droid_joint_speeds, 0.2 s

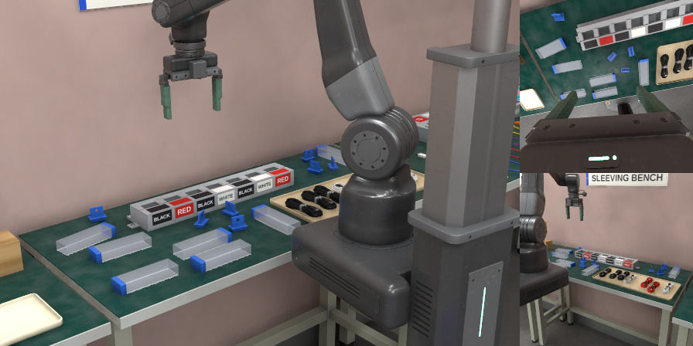R joints -30 27 88 0 66 30, 491 169 304, 0 0 -100, 0 -100 0, 110. Torso joints 485. Base. Camera -917 874 739, 79 -50 -35, -53 -85 -1

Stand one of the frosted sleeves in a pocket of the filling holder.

[0.01, 0.01, -0.01, 0.00, 0.00, -0.01, 0.00, 0.000, -0.058, 0.224, 0.38]
